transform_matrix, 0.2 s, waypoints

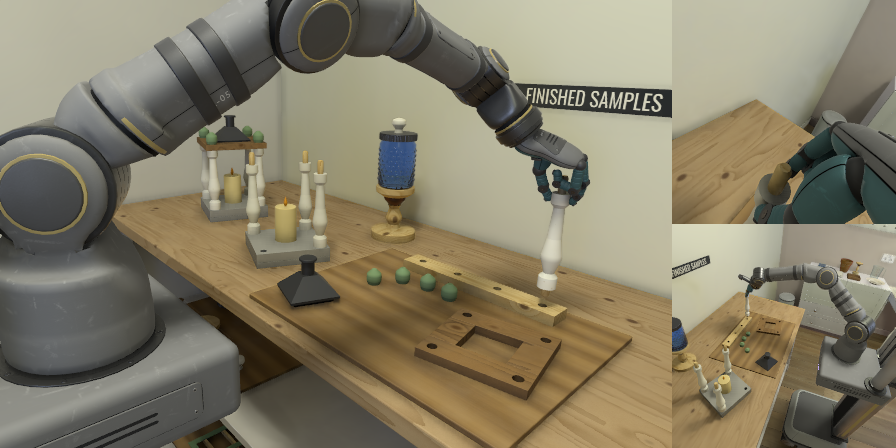R 676 -163 1025, 42 8 -91, 17 -99 0, 11, tips 13 23 104, 13 56 105, 6 37 55. Base. Camera -38 -480 1199, 63 72 -30, 76 -65 2
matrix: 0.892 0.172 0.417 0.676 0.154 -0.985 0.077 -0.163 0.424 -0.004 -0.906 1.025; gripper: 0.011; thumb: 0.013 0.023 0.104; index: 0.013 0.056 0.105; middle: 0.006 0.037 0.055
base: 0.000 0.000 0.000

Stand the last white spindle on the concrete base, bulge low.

matrix: 0.892 0.172 0.417 0.676 0.154 -0.985 0.077 -0.163 0.424 -0.005 -0.905 1.028; gripper: 0.000; thumb: 0.014 0.033 0.102; index: 0.014 0.046 0.103; middle: 0.006 0.038 0.053
